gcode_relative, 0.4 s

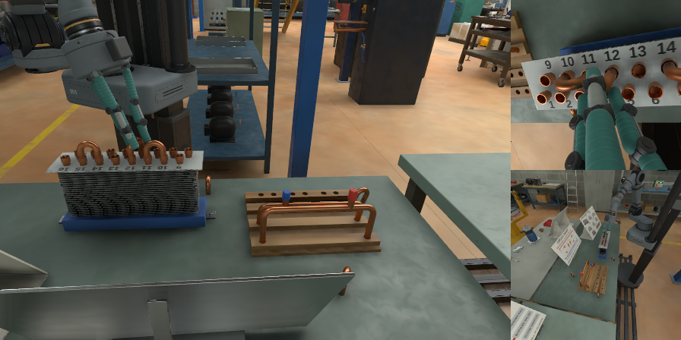R 307 315 198, 1 38 -93, 86 -47 -19, 24. Base. Camera 773 774 483, -80 -34 -49, -41 91 3

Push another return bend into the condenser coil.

G91 G1 X-1.2 Y-5.6 Z16.0 A-0.3 B0.4 C0.0 S24.1
